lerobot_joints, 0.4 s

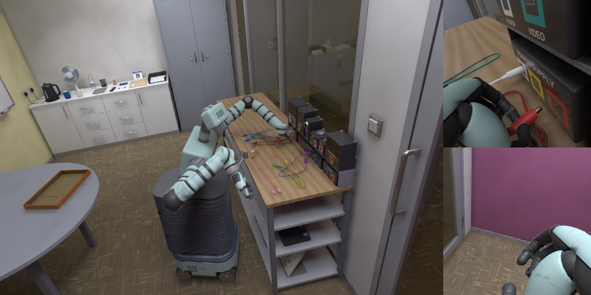R joints 137 129 -82 131 -153 129 -111, 427 -479 243, 52 6 -85, 10 -99 0, 15, tips 14 20 90, 14 59 92, 6 36 62. L joints 130 68 -126 96 -137 100 -40, 633 387 26, 45 15 -88, 31 -95 0, 0, tips 19 -29 89, 16 -46 91, 6 -37 53. Torso joints 96. Base. Camera 529 -1403 1013, -19 85 -49, 98 14 -13
{"right_j1.pos": 137.1, "right_j2.pos": 128.6, "right_j3.pos": -81.6, "right_j4.pos": 130.8, "right_j5.pos": -152.9, "right_j6.pos": 128.5, "right_j7.pos": -110.7, "right_grip.pos": 19, "right_thumb_x.pos": 13.9, "right_thumb_y.pos": 19.8, "right_thumb_z.pos": 90.2, "right_index_x.pos": 14.0, "right_index_y.pos": 59.2, "right_index_z.pos": 91.5, "right_middle_x.pos": 5.6, "right_middle_y.pos": 36.3, "right_middle_z.pos": 61.8, "left_j1.pos": 129.6, "left_j2.pos": 67.6, "left_j3.pos": -126.3, "left_j4.pos": 96.1, "left_j5.pos": -136.6, "left_j6.pos": 100.1, "left_j7.pos": -39.7, "left_grip.pos": 0, "left_thumb_x.pos": 18.7, "left_thumb_y.pos": -29.3, "left_thumb_z.pos": 89.4, "left_index_x.pos": 15.6, "left_index_y.pos": -46.5, "left_index_z.pos": 91.1, "left_middle_x.pos": 5.6, "left_middle_y.pos": -37.4, "left_middle_z.pos": 52.9, "t1.pos": 95.5, "forward.pos": 0.0, "left.pos": 0.0, "turn_left.pos": 0.0}

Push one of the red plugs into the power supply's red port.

{"right_j1.pos": 137.1, "right_j2.pos": 128.6, "right_j3.pos": -81.7, "right_j4.pos": 130.8, "right_j5.pos": -152.9, "right_j6.pos": 128.5, "right_j7.pos": -110.7, "right_grip.pos": 19, "right_thumb_x.pos": 14.0, "right_thumb_y.pos": 19.2, "right_thumb_z.pos": 90.4, "right_index_x.pos": 13.9, "right_index_y.pos": 59.7, "right_index_z.pos": 91.5, "right_middle_x.pos": 5.6, "right_middle_y.pos": 36.3, "right_middle_z.pos": 61.9, "left_j1.pos": 128.9, "left_j2.pos": 67.2, "left_j3.pos": -126.1, "left_j4.pos": 94.9, "left_j5.pos": -136.6, "left_j6.pos": 99.3, "left_j7.pos": -39.9, "left_grip.pos": 0, "left_thumb_x.pos": 16.5, "left_thumb_y.pos": -40.4, "left_thumb_z.pos": 84.4, "left_index_x.pos": 17.6, "left_index_y.pos": -34.5, "left_index_z.pos": 84.1, "left_middle_x.pos": 5.6, "left_middle_y.pos": -38.4, "left_middle_z.pos": 50.9, "t1.pos": 95.6, "forward.pos": 0.0, "left.pos": 0.0, "turn_left.pos": 0.0}
